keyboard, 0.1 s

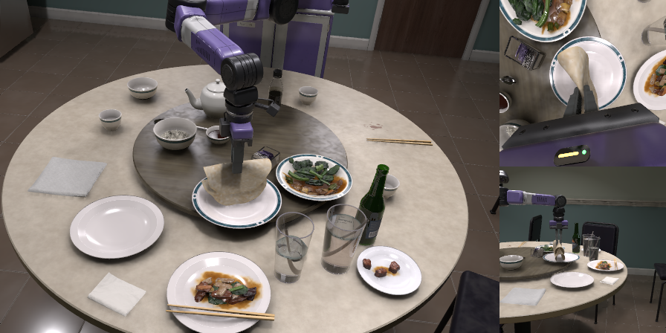R 13 712 974, 0 100 0, 19 0 -98, 9. Camera 822, 4 59 81, 100 -6 0

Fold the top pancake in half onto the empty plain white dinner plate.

> r11
